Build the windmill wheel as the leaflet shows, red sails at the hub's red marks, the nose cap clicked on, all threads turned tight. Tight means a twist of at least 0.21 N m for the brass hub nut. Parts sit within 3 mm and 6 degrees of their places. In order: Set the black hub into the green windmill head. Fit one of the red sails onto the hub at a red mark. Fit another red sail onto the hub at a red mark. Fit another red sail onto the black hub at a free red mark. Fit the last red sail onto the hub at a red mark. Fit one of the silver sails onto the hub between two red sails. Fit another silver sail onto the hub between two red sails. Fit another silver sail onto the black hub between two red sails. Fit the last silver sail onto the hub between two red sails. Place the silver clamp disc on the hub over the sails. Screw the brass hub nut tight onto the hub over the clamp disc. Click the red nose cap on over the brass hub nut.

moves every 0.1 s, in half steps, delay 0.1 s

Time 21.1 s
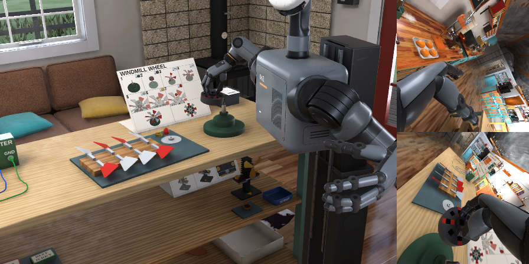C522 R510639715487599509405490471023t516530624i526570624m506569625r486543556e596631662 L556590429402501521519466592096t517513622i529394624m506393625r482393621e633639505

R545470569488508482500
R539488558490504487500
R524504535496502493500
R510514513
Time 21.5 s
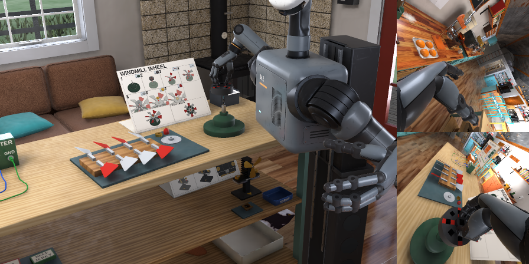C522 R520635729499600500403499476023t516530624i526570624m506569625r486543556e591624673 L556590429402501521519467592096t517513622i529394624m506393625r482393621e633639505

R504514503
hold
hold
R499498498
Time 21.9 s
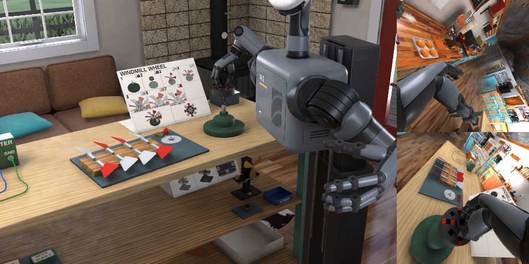C522 R521637730499600500403500476023t516530624i526570624m506569625r486543556e591624673 L556590429402501521519467592096t517513622i529394624m506393625r482393621e633639505

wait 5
R501496497
hold
hold
hold
R502498499498504501500
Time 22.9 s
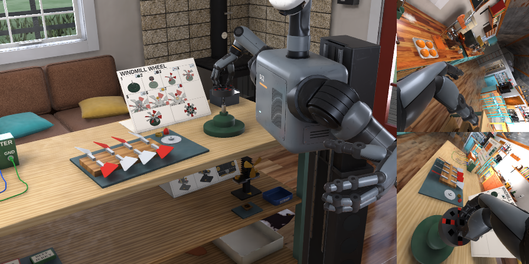C522 R520638730500600500403500476023t516530624i526570624m506569625r486543556e591624672 L556590429402501521519467592096t517513622i529394624m506393625r482393621e633639505

R502502499496506500500
R502506499
R501508497
R501512497t504522492i499490497
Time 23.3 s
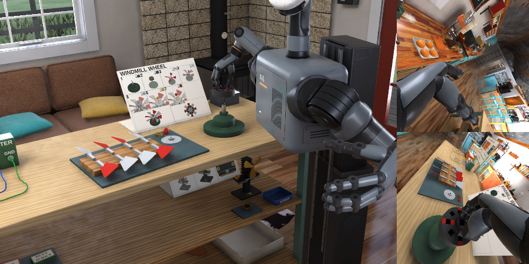C522 R521639730500600498402499479023t516530624i526570624m506569625r486543556e591624672 L556590429402501521519467592096t517513622i529394624m506393625r482393621e633639505

R500518500
R500530500
R500538500
R500534500
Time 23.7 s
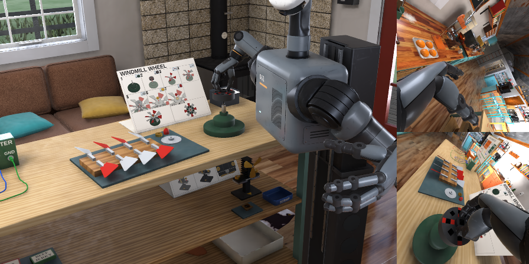C522 R521644730500600498402499479023t517530623i526570624m506569624r486543556e591626671 L556590429402501521519466592096t517513622i529394624m506393625r482393621e633639505

R502522499
R501514497
R499506498
R499504498
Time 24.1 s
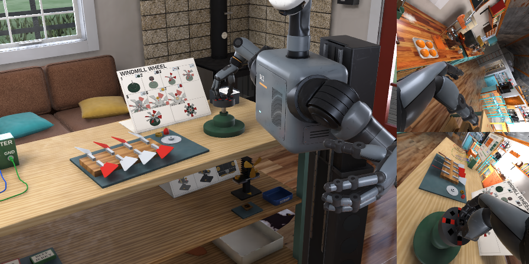C522 R521650730500600498402499479023t517530623i526570624m506569624r486543556e591629669 L556590429402501521519467592096t517513622i529394624m506393625r482393621e633639505

R500506500
R502514499
R501520497
R499524498
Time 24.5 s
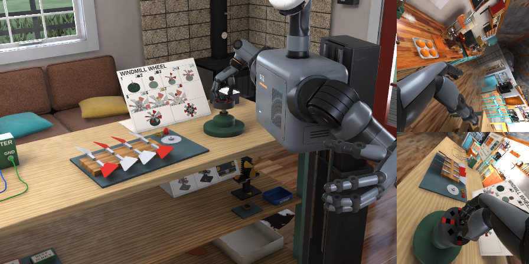C522 R521653730500600498402499479023t517530623i526570624m506569624r486543556e591629668 L556590429402501521519467592096t517513622i529394624m506393625r482393621e633639505

R500526500
R500522500
R501514497
R501504497501500502500t502522493m500488496
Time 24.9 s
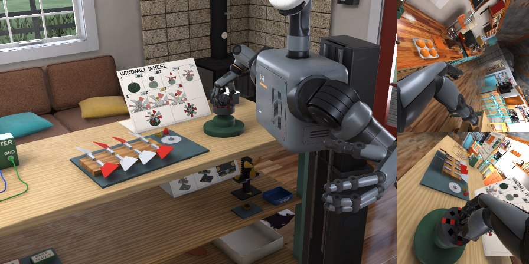C522 R521658730500600498402499479023t517530623i526570624m506569624r486543556e591631667 L556590429402501521519467592096t517513622i529394624m506393625r482393621e633639505

hold
hold
R500500500t501511497i500495499m500494498
Rt501500500i500500501m500499500
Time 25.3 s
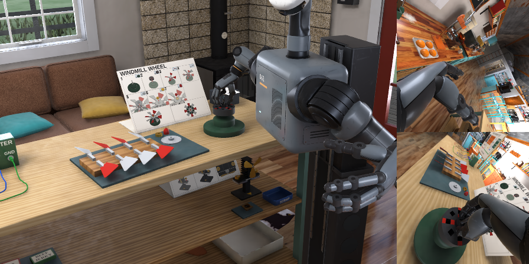C522 R521660729499600499402499479023t517530624i526570624m506569625r486543556e591632666 L556590429402501521519467592096t517513622i529394623m506393625r482393621e633639505

Rt500499500i500501500m500501500
Rt500499500i500501500m500501500
Rt500499499i500502499m500502499
Rt500498500i500503500m500503500
Rt500489500i501507500m500507500r500499504
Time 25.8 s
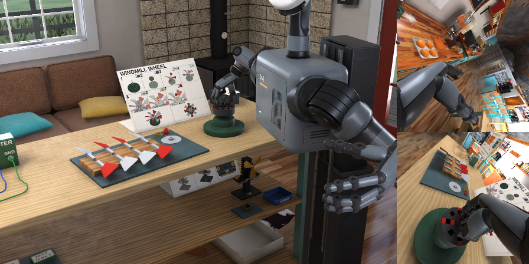C522 R521660729499600499402499479028t517527623i526572624m506571624r486543556e591632666 L556590429402501521519466592096t517513622i529394623m506393625r482393621e633639505

Rr500499505
Rt500490500i500503500m500502500r500500506
R500500500t500496500i500499500r500499506
R500492500t501500500i500497500
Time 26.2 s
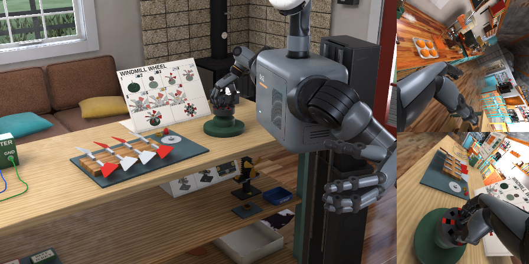C522 R521660729499600499402499479044t517517624i526578624m506577625r487542562e591632666 L556590429402501521519466592096t517513622i529394624m506393625r482393621e633639505

R500478500t500501500r500499504
R500460500t500502500
R499442498
R484436493504498500500
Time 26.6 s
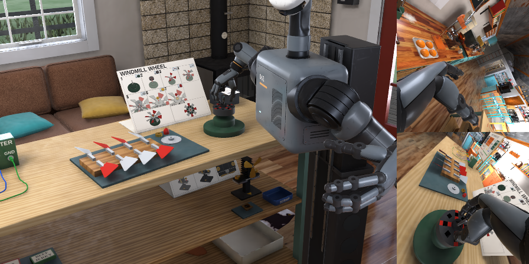C522 R521655730499600499402499479042t517517624i526576624m506576625r487541566e591631667 L556590429402501521519466592096t517513622i529394624m506393625r482393621e633639505

R458440482513496502500
R436460472520494507500t500505500i500496500m500495500
R427488467526492510500
R426510466530490513500t500505500i500496500m500495500
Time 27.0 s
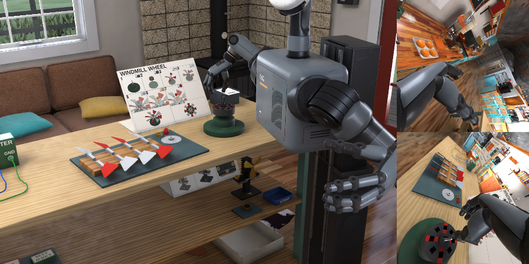C522 R511643726495599510403498475037t517520624i526574624m506573625r487541567e590629670 L556590429402501521519466592096t517513622i529394624m506393625r482393621e633639505

R429520467531490515500t500504500i500496500m500495500
R427524463528490517500t500504500i500496500m500495500
R420526460523488517500i500496500m500497500
R416528455515486515500t500503499i500499500m500498499
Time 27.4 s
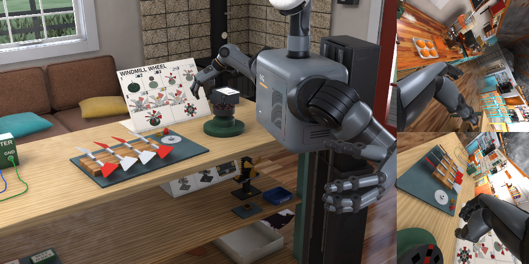C522 R496647720485595529405495468028t517525624i526569624m506568625r487541567e588636665 L556590429402501521519466592096t517513622i529394624m506393625r482393621e633639505

R416530453505486509500t501510497i500496499m500495498r500500498
R419532449498486505500t500501500i500501500m500499500r500499500
R423532444496486505500t500504500i500498500m500498500r500500499
R428530437496486505500t500507498i500496499m500497499r500500497
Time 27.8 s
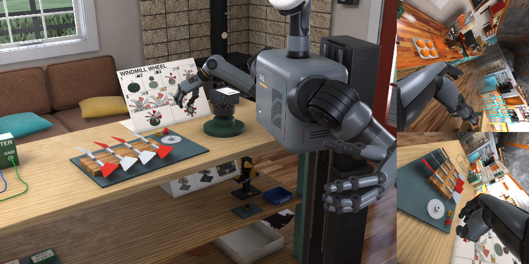C522 R475654708475592531410490457019t517530623i525567624m506564624r487540566e581641664 L556590429402501521519466592096t517513622i529394624m506393625r482393621e633639505

R433528430496486505500t500497501i500500501m500502501r500500501
R440528426493486499500i500501501m500503501
R448528424485486490500
R458526425481488483500
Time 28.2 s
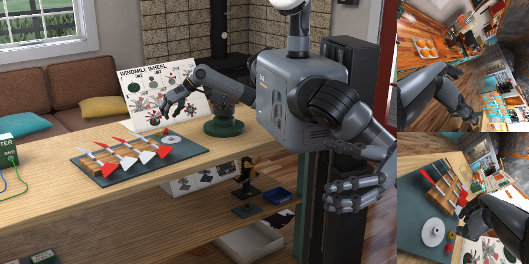C522 R461660692472593524415488449021t517529623i525566625m506566625r487540567e574645664 L556590429402501521519466592096t517513622i529394624m506393625r482393621e633639505

R465522428478488478500e447504516
R467522429478490473500
R466526427480490472500
R470528430485490477500
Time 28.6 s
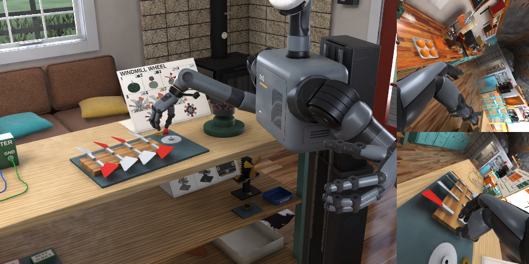C522 R454666676488599507418494443023t517527624i525566625m506566625r487540567e562646668 L556590429402501521519466592096t517513622i529394624m506393625r482393621e633639505

R475532438490494483500
R481532453493496488500
R490526474
R496518489
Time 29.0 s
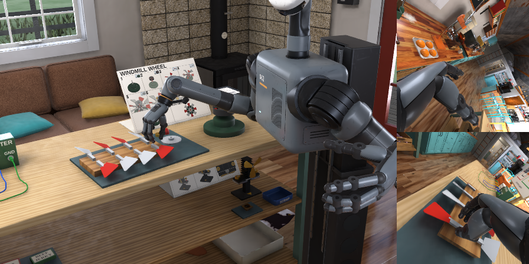C522 R449673663500600500420500440023t517527624i525566625m506566625r487540567e553646669 L556590429402501521519466592096t517513622i529394624m506393625r482393621e633639505

R499510498
R500504500
hold
hold
hold
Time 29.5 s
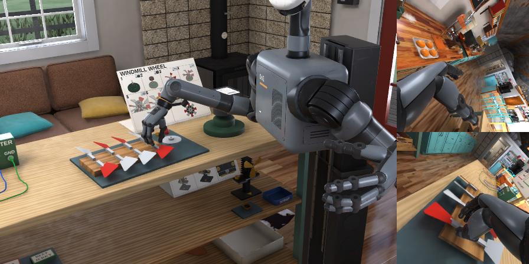C522 R449675663500600500420500440023t517527624i525566625m506566625r487540567e552647669 L556590429402501521519466592096t517513622i529394624m506393625r482393621e633639505

R502506499
R502514499
R500518500
R500518500
R500516500
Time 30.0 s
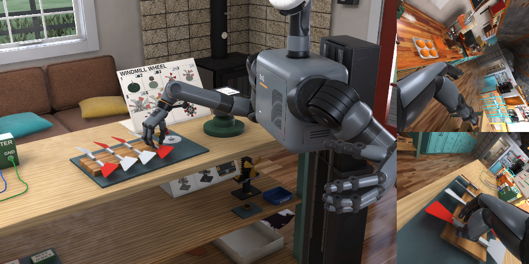C522 R449677663500600500420500440023t517527624i525566625m506566625r487540567e553647668 L556590429402501521519466592096t517513622i529394624m506393625r482393621e633639505

R500512500
hold
R500502500
Rt500504500i500496500m500497500
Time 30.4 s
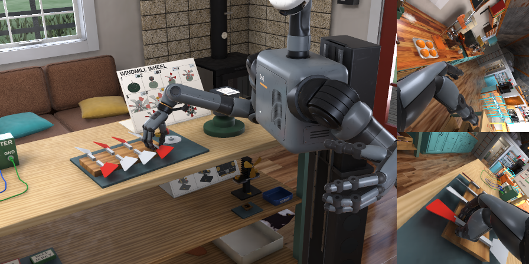C522 R449679663500600500420500440023t517527624i525566625m506566625r487540567e553647668 L556590429402501521519466592096t517513622i529394624m506393625r482393621e633639505

Rt500506500i499494500m500495500
Ri499494500m500495500
Rt500507500i499494500m500495500
Rt500506500i499493500m500495500
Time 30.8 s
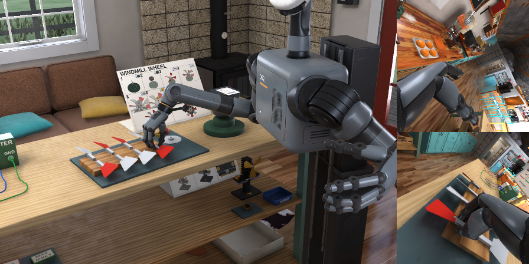C522 R449679663500600500420500440014t517531624i525561625m506562625r487540567e553647668 L556590429402501521519466592096t517513622i529394624m506393625r482393621e633639505

Rt500507500i499493500m500495500
Rt500506498i500496499m500498499
Rt502515495i499493497m500494497r500500498
Rt503523491i499489495m500490495r500500497
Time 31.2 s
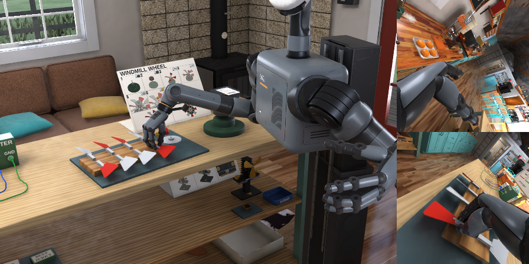C522 R449679662500600500420500440009t516533625i524557626m506559625r487540567e553647668 L556590428402501521519466592096t517513622i529394624m506393625r482393621e633639505

Rt503525489i499488494m500489494
R500500500t503525490i499486494m500488494r500500497
R500490500r500500497
R500476500r500500497
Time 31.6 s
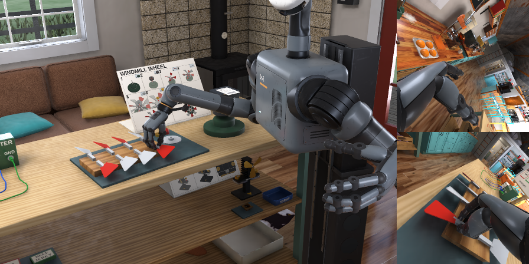C522 R449679662500600500420500440006t516535623i524557625m506559624r487540563e553647668 L556590429402501521519466592096t517513622i529394623m506393625r482393621e633639505

R502462503
R510454510501500502500i499486495r500500497
R531456531504500507500
R550460552509500516500
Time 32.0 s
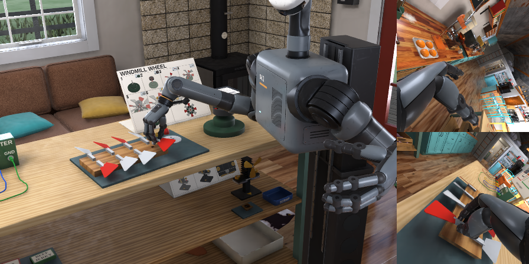C522 R450671664498600501420499440006t516535624i524557625m506558624r487540560e553646669 L556590429402501521519466592096t517513622i529394624m506393625r482393621e633639505

R564466565515500523500r500501498
R568472569520500528500
R569478571524502526500e586498466
R569480571526502522500r500501499e578494463
